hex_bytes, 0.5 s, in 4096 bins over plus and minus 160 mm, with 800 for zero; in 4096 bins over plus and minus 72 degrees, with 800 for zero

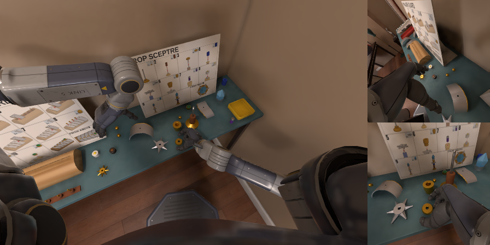R -20 606 282, -66 75 6, 10 0 99, 34, tips 15 13 124, 15 81 125, 7 44 74, -10 40 66, -22 39 59. L -235 447 282, 6 99 11, 95 -9 29, 96, tips 15 12 123, 21 -106 124, 4 -106 125, -13 -107 122, -28 -104 102. Base. Camera 1420, 0 85 53, 100 0 0

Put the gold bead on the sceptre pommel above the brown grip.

80680B800800800800C1E8078668017FF793801800800800800800800800800800800800800800800800000800800800800800800800800800800800800800800800800800800
